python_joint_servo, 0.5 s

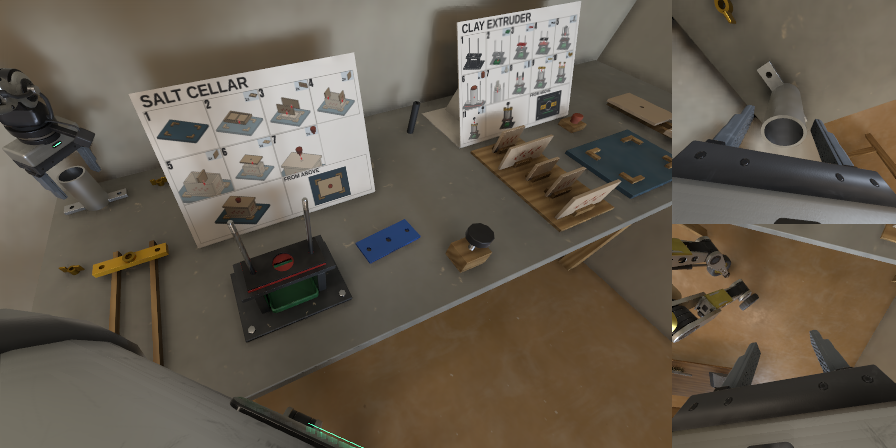R joints 104 80 -82 131 -73 105 -14, 300 -300 290, 0 0 -100, 92 -39 0, 70. L joints 81 73 -112 40 -77 64 -122, 354 718 76, -1 17 -98, -100 -4 0, 80. Torso joints 446. Base. Head 20 52. Camera 111 26 512, 58 21 -79, 34 -94 0
right.servo_j([1.820, 1.396, -1.431, 2.287, -1.279, 1.824, -0.243])
right.gripper.move(0.070)
left.servo_j([1.414, 1.279, -1.948, 0.690, -1.336, 1.112, -2.122])
left.gripper.move(0.080)
torso.move(0.446)
base.move(0.000, 0.000, 0.000)
head.move(0.349, 0.907)

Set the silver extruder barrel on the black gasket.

right.servo_j([1.819, 1.398, -1.431, 2.288, -1.279, 1.824, -0.244])
left.servo_j([1.450, 1.307, -1.950, 0.741, -1.373, 1.126, -2.094])
left.gripper.move(0.044)
head.move(0.348, 0.906)
